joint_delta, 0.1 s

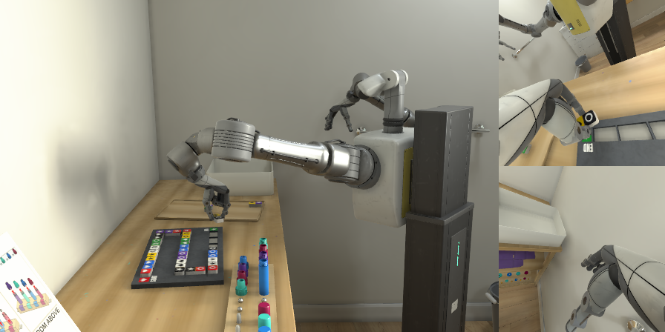R joints 42 82 -2 123 82 -97 44, 547 -423 1061, 0 0 -100, 100 0 0, 104, tips 9 -10 133, 25 112 135, 7 113 135, -11 113 131. L joints 85 99 -87 112 141 -76 -89, 451 418 868, 1 0 -100, 33 95 0, 10, tips 16 -32 134, 17 -68 135, 7 -48 68, -12 -47 60. Torso joints 552. Base. Camera -694 1424 1349, 69 -70 -20, -72 -70 -2

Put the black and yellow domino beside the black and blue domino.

R501500499500499500500500 L474544503493494403369490t501485495i502515495m500501501r500501500 B500500500
